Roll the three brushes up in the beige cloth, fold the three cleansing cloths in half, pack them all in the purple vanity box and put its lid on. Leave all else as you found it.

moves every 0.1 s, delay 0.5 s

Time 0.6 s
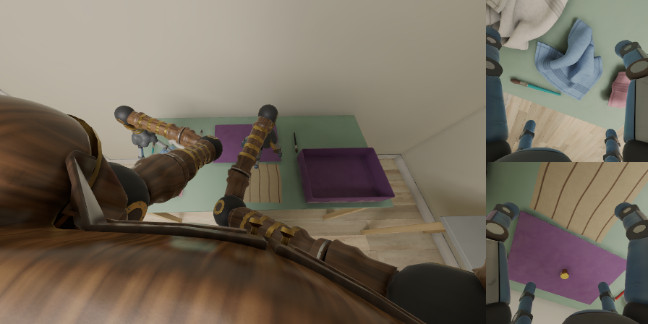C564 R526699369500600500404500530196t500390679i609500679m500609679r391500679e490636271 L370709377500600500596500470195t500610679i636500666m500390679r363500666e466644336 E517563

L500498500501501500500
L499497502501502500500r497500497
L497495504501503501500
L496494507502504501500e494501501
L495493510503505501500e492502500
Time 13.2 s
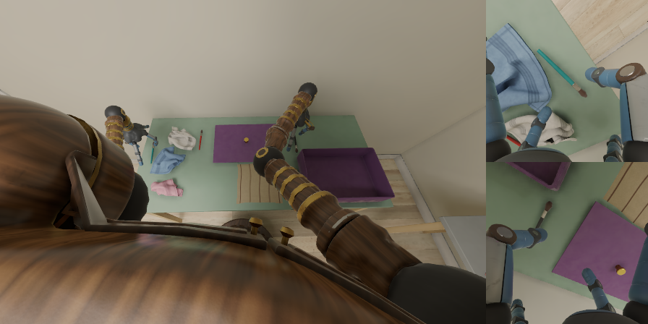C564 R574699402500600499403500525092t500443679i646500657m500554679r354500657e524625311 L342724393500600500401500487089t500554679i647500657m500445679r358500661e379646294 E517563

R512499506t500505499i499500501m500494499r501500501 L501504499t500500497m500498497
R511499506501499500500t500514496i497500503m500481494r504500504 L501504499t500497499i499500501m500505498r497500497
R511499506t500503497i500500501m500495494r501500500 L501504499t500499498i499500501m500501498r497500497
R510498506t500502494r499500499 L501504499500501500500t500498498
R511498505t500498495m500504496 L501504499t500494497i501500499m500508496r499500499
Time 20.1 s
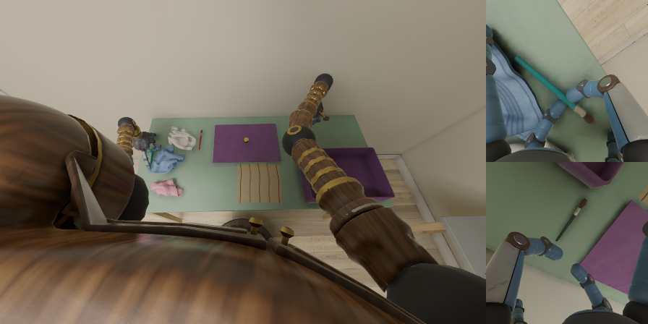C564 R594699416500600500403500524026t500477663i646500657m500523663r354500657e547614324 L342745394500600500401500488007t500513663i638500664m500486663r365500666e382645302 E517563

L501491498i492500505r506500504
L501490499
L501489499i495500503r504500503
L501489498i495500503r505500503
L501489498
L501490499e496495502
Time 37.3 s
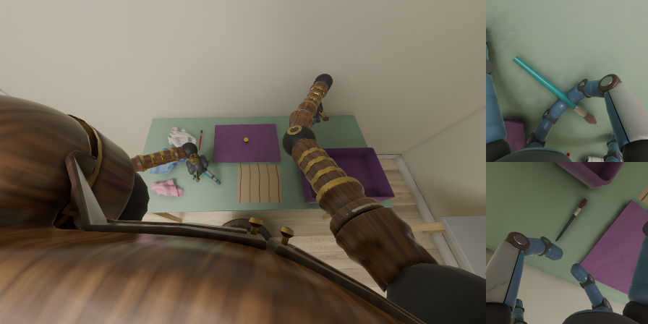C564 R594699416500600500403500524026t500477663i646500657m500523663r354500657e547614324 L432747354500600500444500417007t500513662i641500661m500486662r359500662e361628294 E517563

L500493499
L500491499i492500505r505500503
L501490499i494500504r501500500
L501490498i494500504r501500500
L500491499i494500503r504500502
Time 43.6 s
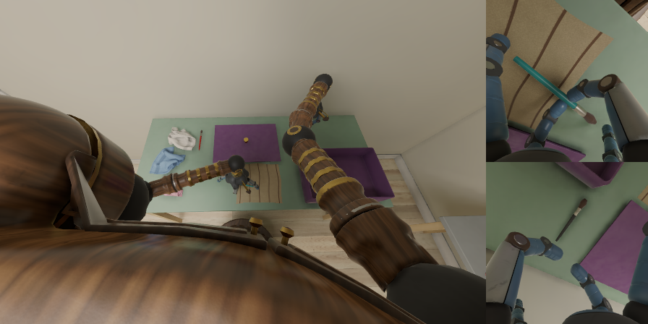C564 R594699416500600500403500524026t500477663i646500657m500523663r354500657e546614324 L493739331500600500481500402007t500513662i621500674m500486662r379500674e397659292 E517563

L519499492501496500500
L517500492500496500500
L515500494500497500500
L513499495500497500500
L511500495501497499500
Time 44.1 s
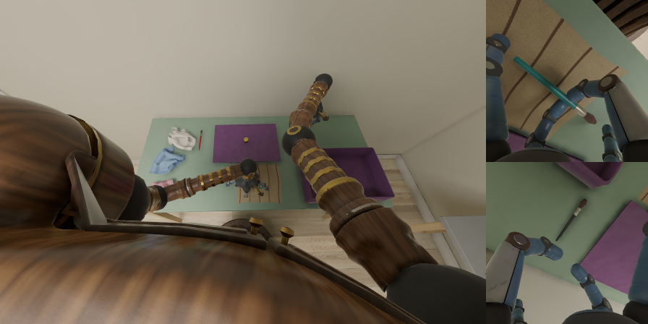C564 R593699416500600500403500524026t500477663i646500657m500523663r354500657e546614324 L507738326500600500490500401007t500513662i621500674m500486662r379500674e409665289 E517563

L509501496
L509502496500499500500
L509504496500498500500
L508505496500498500500
L507504496e511504493
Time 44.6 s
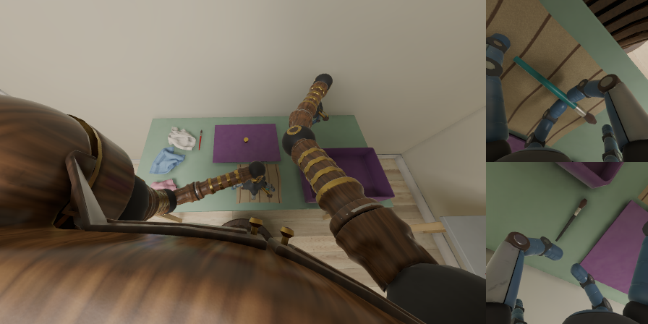C564 R593699416500600500403500524026t500477663i646500657m500523663r354500657e546614324 L515738323500600500497500400007t500513662i621500674m500486662r379500674e418668286 E517563

L506504497500499500500
L505504497
L504503498501499500500
L503502498
L501501499500499500500
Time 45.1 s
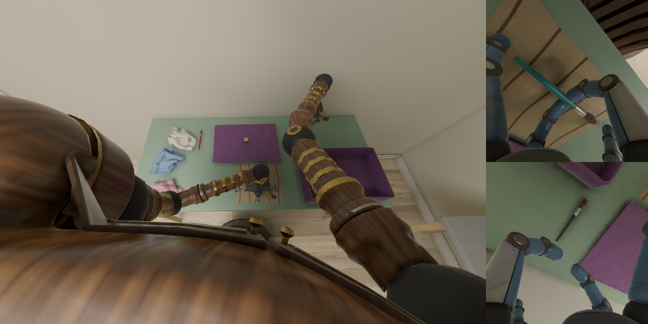C564 R593699416500600500403500524026t500477663i646500657m500523663r354500657e546614324 L520740321500600500500500400007t500513662i621500674m500486662r379500674e423670285 E517563

hold
hold
hold
hold
hold
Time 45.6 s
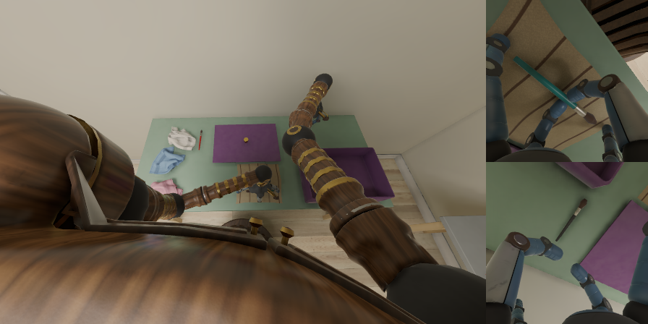C564 R593699416500600500403500524026t500477663i646500657m500523663r354500657e546614324 L523742320500600500502500400007t500513662i621500674m500486662r379500674e425671283 E517563

L499500499
hold
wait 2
L500500499t500499499m500503498
Lt500501500m500501500
L500501499m500499500
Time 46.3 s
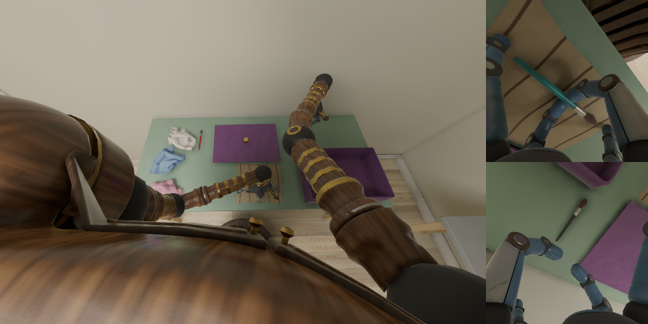C564 R593699416500600500403500524026t500477663i646500657m500523663r354500657e546614324 L522743321500600500503500400007t500513662i621500674m500486662r379500674e425671283 E517563

Lt500501500m500498500
Lt500502499m500497499
Lt500503500m500497500
Lt500506500i510500494m500494500r489500494
Li519500489r481500488
Li519500488r480500486
Li514500490r486500489
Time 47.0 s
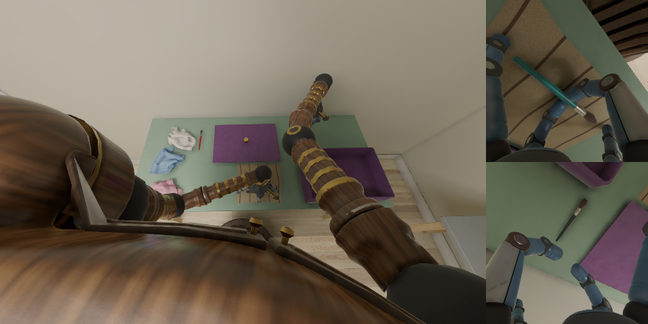C564 R593699416500600500403500524026t500477663i646500657m500523663r354500657e546614324 L522743321500600500503500400010t500515663i621500674m500485663r379500674e425671283 E517563

Li506500495
Lr496500497
Li505500496
L500496499r499500499
L499492499500501500500t500501500m500499500
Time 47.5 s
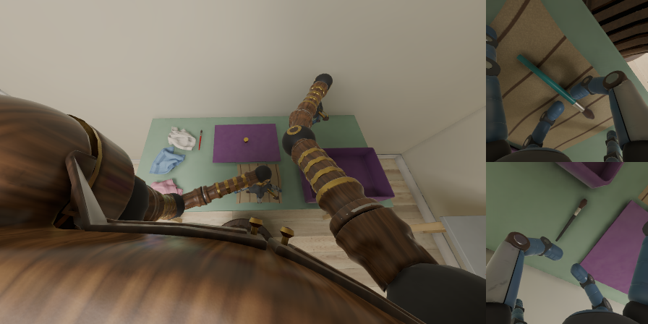C564 R593699416500600500403500524026t500477663i646500657m500523663r354500657e546614324 L522743321500600500502500400022t500521663i639500664m500479662r363500665e425670283 E517563

L498487500500502500500i502500498
L498483501500502500500r496500497
L497480501500502500500
L496479501500503500500i503500497r497500497
L495480502500503500500
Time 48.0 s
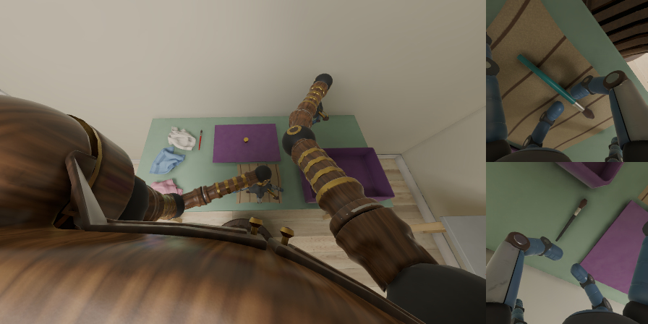C564 R593699416500600500403500524026t500477663i646500657m500523663r354500657e546614324 L522743321500600500503500400023t500521663i644500659m500479662r354500658e425670283 E517563

L494482503500503500500e501500500
L493485504500505501500
L491487506500507501500
L488488509500508500500
L485489512500509500500
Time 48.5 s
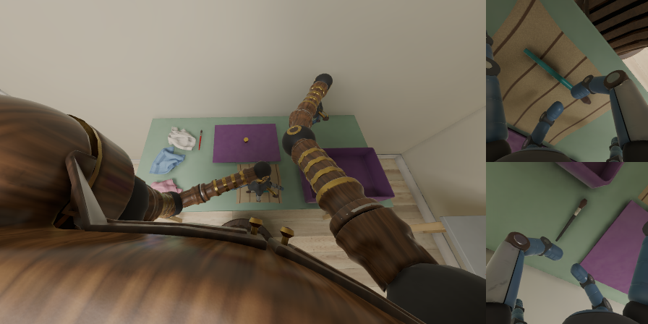C564 R593699416500600500403500524026t500477663i646500657m500523663r354500657e546614324 L521734321500600500498500400025t500522663i644500660m500478663r354500657e423670284 E517563

L481489516500509500500
L478489518500509500500
L475489520500510500500
L473489522500510500500e481490511
L471490524500511501500e481489511
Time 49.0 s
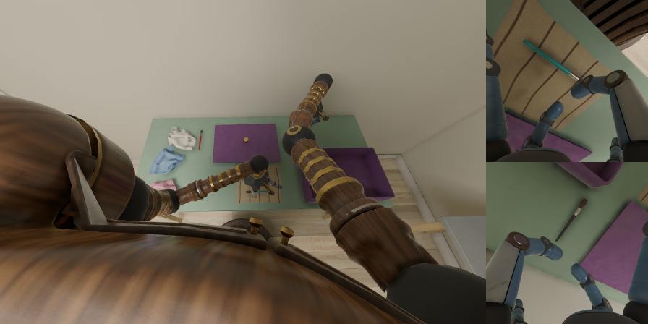C564 R593699417500600500403500524026t500477663i646500657m500523663r354500657e546614324 L516725325500600500487500401025t500522663i644500660m500478663r354500657e420668287 E517563

L471490525500511501500
L470490527500511500500
L469491527500511500500
L468491528500511500500
L468492528500511500500
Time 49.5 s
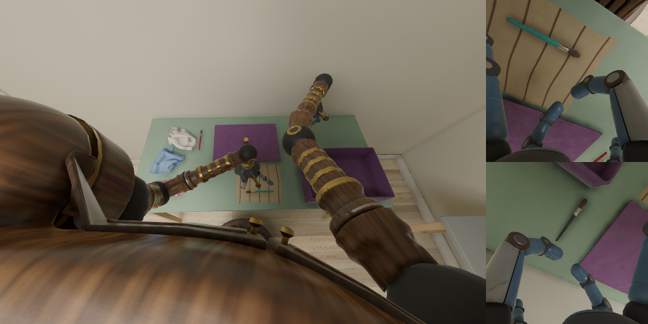C564 R594699416500600500403500524026t500477663i646500657m500523663r354500657e546614324 L504720336501600500469500405025t500522663i644500660m500478663r354500657e409663293 E517563

L468492528500511500500
L469492528500511500500
L470493528501511500500
L471494527501511501500
L473495525500511500500
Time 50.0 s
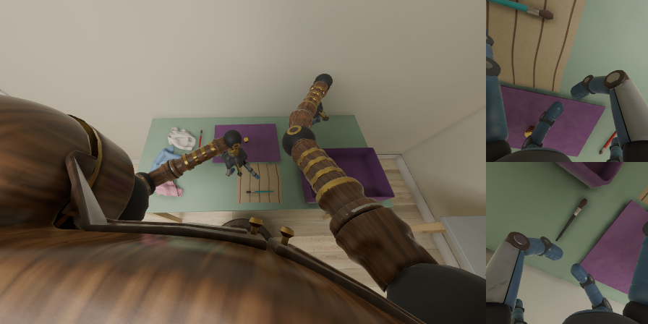C564 R594699416500600500403500524026t500477663i646500657m500523663r354500657e546614324 L487715351500600500449500414025t500522663i644500660m500478663r354500657e396655300 E517563

L475495523500511500500
L476495524501510500500
L476496524501510500500
L476496526500511500500
L475496527500511500500
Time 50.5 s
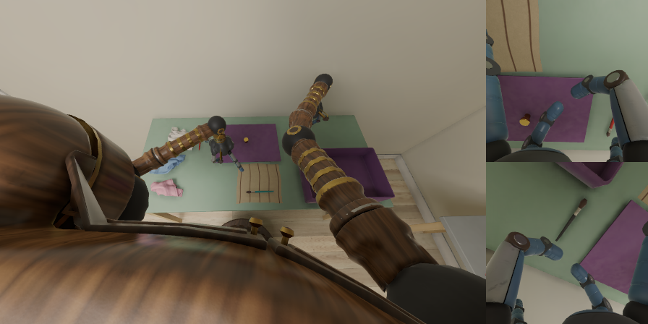C564 R594699416500600500403500524026t500477663i646500657m500523663r354500657e546614324 L470712367500600500432500427025t500522663i644500660m500478663r354500657e384644307 E517563

L474496529501511500500
L473496530501511500500
L474496529501512500500
L474496529501512500500
L474496529501511500500e497481517
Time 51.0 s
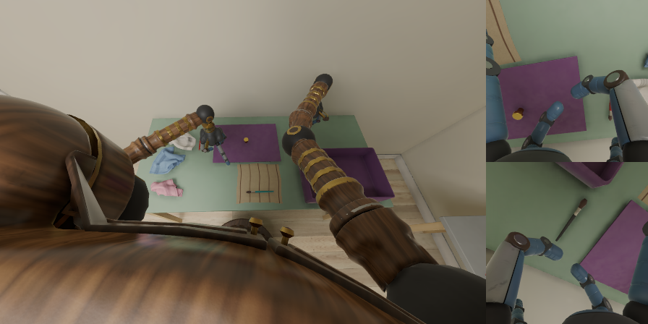C564 R594699416500600500403500524026t500477663i646500657m500523663r354500657e546614324 L456710381500600499418500443025t500522663i644500660m500478663r354500657e378635312 E517563

L476496528500511500500
L477496526501511501500
L479497524501510500500
L481497522501509500500
L483497520501509500500
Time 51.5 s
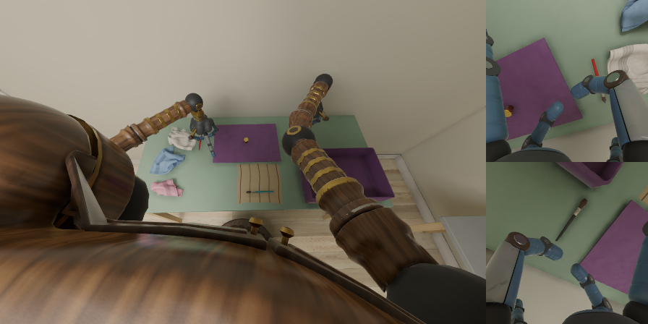C564 R594699416500600500403500524026t500477663i646500657m500523663r354500657e546614323 L442708398500600500407500463025t500522663i644500660m500478663r354500657e374626319 E517563

L486498516501509500500
L489498512501508501500
L493498509501507501500
L496498505501506500500
L498498501
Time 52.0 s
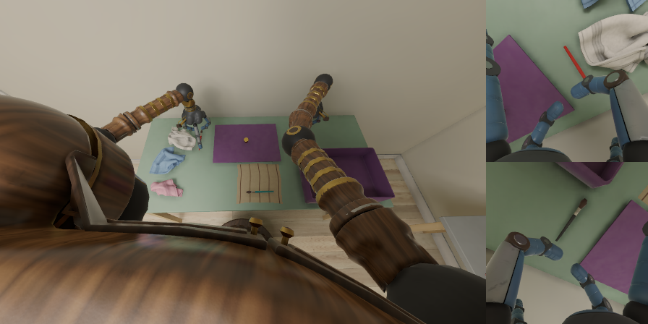C564 R594699416500600500403500524026t500477663i646500657m500523663r354500657e546614323 L429707412500600499402500482025t500522663i644500660m500478663r354500657e373618326 E517563

hold
hold
hold
hold
hold
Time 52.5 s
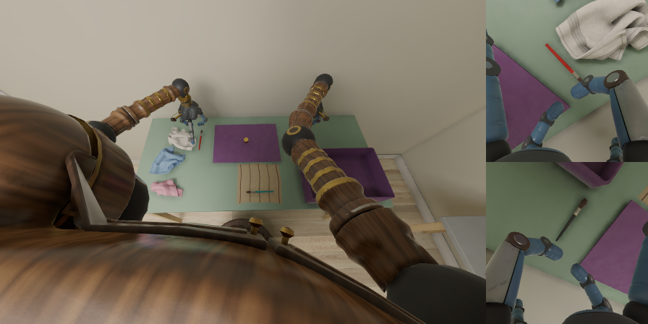C564 R594699416500600500403500524026t500477663i646500657m500523663r354500657e546614323 L424707419500600500400500497025t500522663i644500660m500478663r354500657e374614329 E517563

hold
L502498498
hold
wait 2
R501501498 L500501499
R501506498e506505502 L500506499e503504506
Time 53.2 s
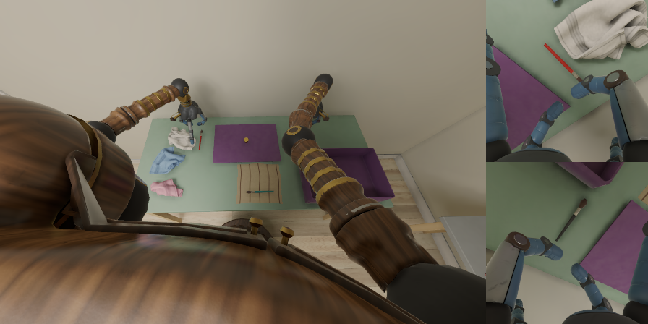C564 R594699416500600500403500524026t500477663i646500657m500523663r354500657e546614323 L424707419500600500400500497025t500522663i644500660m500478663r354500657e374614329 E517563

R501514498e505513502 L501514498e503513506
R500521498e506519502 L501521498e504521504
R500525499e508520502 L501525499e506524504
R501525498e508520502 L500524499e506524504
R500521498e506519502 L501520498e504522504
R500519498e505518502 L500518498500500500500e504521504
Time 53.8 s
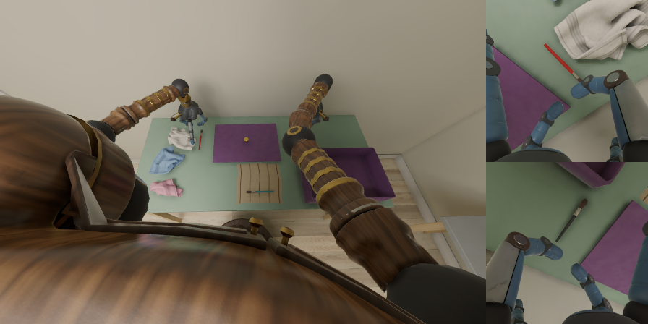C564 R594699416500600500403500524026t500477663i646500657m500523663r354500657e547613324 L424707420500600500400500497025t500522663i644500660m500478663r354500657e374613330 E517563

R500519498e505518502 L500518498e504521504
R500519498e506518502 L501519499e504521504
R500518499e506517502 L501518499e504520504
R501516498e505516503 L501516499e503519504
R501511498e503515503 L500511499e501516504
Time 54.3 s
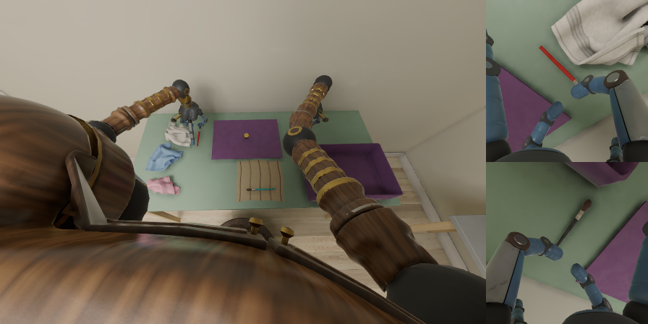C564 R594701416500600499403500524026t500477663i646500657m500523663r354500657e547614323 L424709419500600500400500497025t500522663i644500660m500478663r354500657e374613329 E517563

Le502509503
hold
L501498498
hold
hold
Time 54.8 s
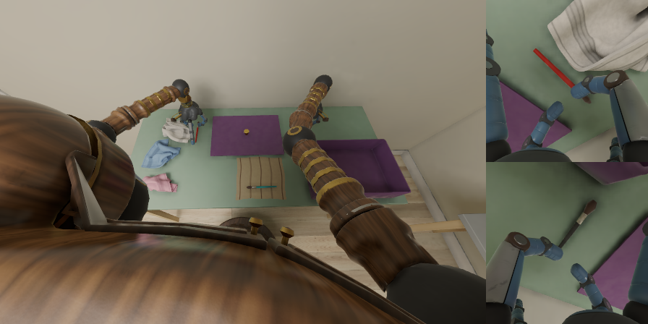C564 R594700416500600500403500524026t500477663i646500657m500523663r354500657e547614323 L424708419500600500400500497025t500522663i644500660m500478663r354500657e374613330 E517563

R501502498 L501500499
R501503496500501500500 L500501499
R501506494 L500502499
R501508494500501500500 L500503499500501500500
R502511493500502500500 L500504500
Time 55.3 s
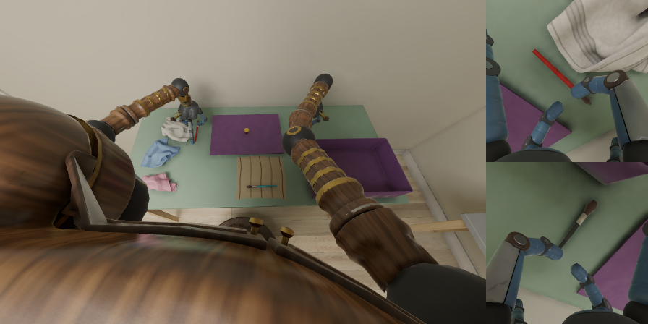C564 R594699416500600500403500524026t500477663i646500657m500523663r354500657e547614324 L424707419500600500400500497025t500522663i644500660m500478663r354500657e374614330 E517563

R502512492 L500505500
R501512493 L501506500
R501511494501501500500 L501506500
R501512495 L500506501501501500500
R501512495 L500507500
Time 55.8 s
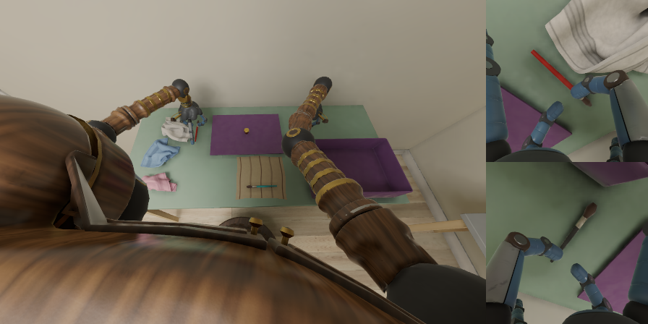C564 R594702415500600499403500525026t500477663i646500657m500523663r354500657e547616323 L424708420500600500400500498025t500522663i644500660m500478663r354500657e374614330 E517563

R500511496 L500507500500501501500
R501511496500500500500 L501507500
R501511496 L501507500
R500511496 L500507499
R500510497 L500505499
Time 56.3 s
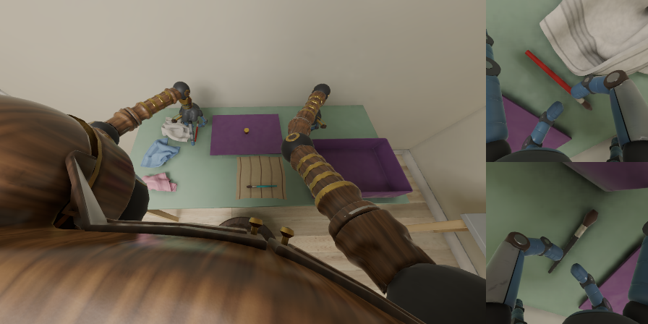C564 R595710412500600500404500527026t500477663i646500657m500523663r354500657e547620320 L423712421501600500400501499025t500522663i644500660m500478663r354500657e376616330 E517563

R500508497 L500504499
R500507497 L500504499
R501506498 L501505499
R501504499 L501504499
R501503499 L501504499
